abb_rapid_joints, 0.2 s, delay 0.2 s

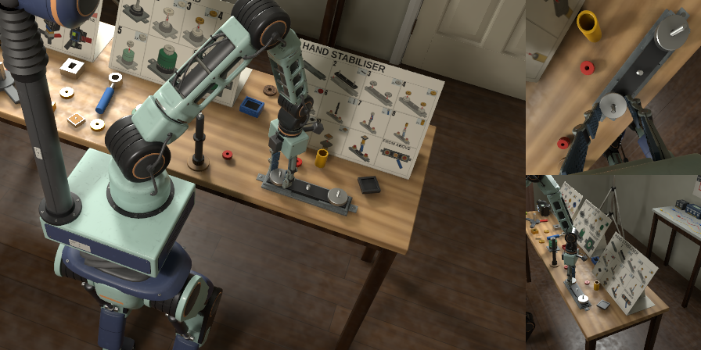R joints 39 43 5 116 -9 21 10, 381 -247 48, 0 0 -100, -60 -80 0, 54. Torso joints 389. Base. Camera -749 -426 1425, 62 13 -77, 32 -94 11
MoveAbsJ [39.2,43.4,4.7,115.7,-8.7,21.3,9.6], vmax, fine, tool0;
g_MoveTo 54.0;
Set_torso [389.1];
Set_base [0.0,0.0,0.0];

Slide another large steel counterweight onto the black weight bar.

MoveAbsJ [39.1,43.9,4.6,115.6,-8.7,20.9,9.6], vmax, fine, tool0;
g_MoveTo 67.2;
Set_base [-0.1,0.2,0.0];
